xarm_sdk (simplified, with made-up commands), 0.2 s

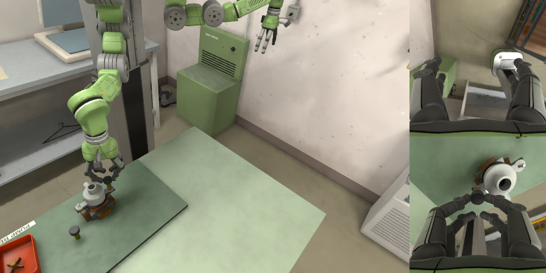R 289 -476 122, 0 0 -100, -68 -74 0, 21, tips 19 -19 146, 18 18 146, -18 12 143, -18 -12 143. L 418 474 287, 0 0 -100, 0 -100 0, 126, tips 18 74 147, 18 -74 147, -18 -74 147, -18 74 147. Base. Camera 775 -781 745, -35 67 -65, 85 52 8
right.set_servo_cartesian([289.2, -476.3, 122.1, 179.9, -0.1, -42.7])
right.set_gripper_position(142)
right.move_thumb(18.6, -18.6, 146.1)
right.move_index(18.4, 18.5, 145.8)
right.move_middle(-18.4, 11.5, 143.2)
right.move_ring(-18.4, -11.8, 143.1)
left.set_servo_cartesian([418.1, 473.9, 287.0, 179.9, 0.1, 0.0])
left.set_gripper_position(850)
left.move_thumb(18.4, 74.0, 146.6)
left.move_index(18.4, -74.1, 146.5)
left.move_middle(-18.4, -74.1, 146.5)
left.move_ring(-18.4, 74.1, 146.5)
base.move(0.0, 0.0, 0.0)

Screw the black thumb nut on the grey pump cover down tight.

right.set_servo_cartesian([295.2, -472.5, 122.2, 179.8, 0.0, -64.5])
right.set_gripper_position(36)
right.move_thumb(18.7, -4.5, 140.7)
right.move_index(18.4, -1.2, 137.5)
right.move_middle(-18.4, 0.0, 137.9)
right.move_ring(-18.4, 0.4, 138.1)
left.set_servo_cartesian([418.0, 473.9, 287.1, 179.9, 0.1, 0.0])
base.move(0.0, -0.1, 0.0)
